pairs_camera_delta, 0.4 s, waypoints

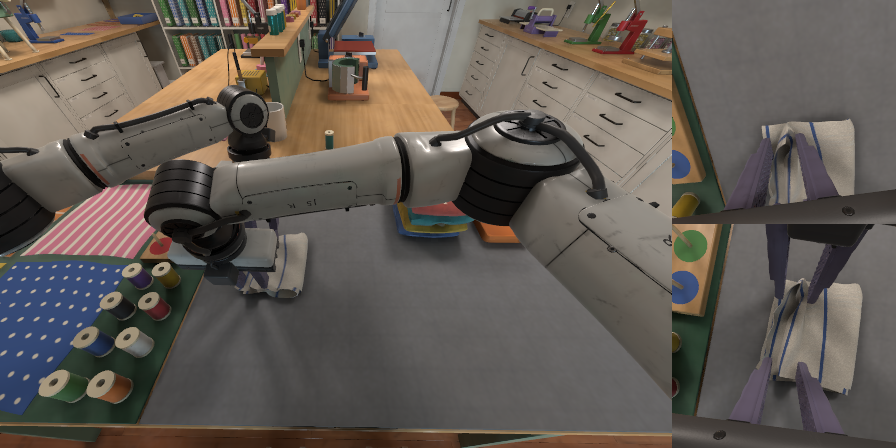R -156 105 466, -5 49 87, 100 4 4, 32. L -154 29 541, -5 78 62, 100 3 4, 32. Base. Head 0 46. Camera 1256, 0 -70 -72

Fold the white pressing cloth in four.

R: position x=-11 y=+0 z=-1 rotation rx=+0.0 ry=-1.7 rz=+1.6 | L: position x=-11 y=+1 z=+1 rotation rx=+0.0 ry=-0.4 rz=+0.3 | base forward=+0 left=+0 turn_left=+0.0 | head pan=+0.0 tilt=+0.1
